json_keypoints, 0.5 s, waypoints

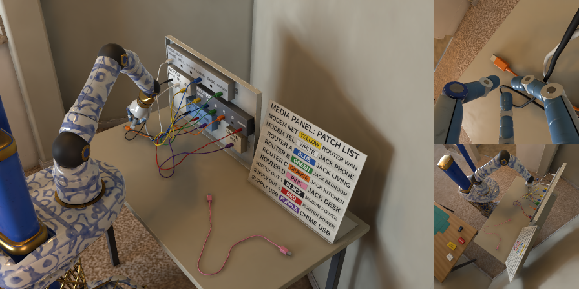R 554 294 841, 0 50 -86, 0 -86 -50, 18, tips 0 -19 147, 13 8 146, -14 8 146. Base. Camera -569 -1078 2030, 62 50 -60, 63 -78 0
{"arm": {"points": [553.9, 234.0, 944.5, 553.5, 310.5, 850.2, 553.7, 278.0, 831.3], "thumb": [0.0, -19.1, 146.6], "index": [13.3, 7.8, 146.4], "middle": [-13.8, 7.7, 146.3]}, "base": [0.0, 0.0, 0.000]}

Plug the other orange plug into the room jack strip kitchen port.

{"arm": {"points": [560.2, 261.1, 902.3, 557.9, 337.8, 808.1, 558.7, 305.0, 789.0], "index": [13.3, 7.7, 146.4], "middle": [-13.7, 7.5, 146.4]}}
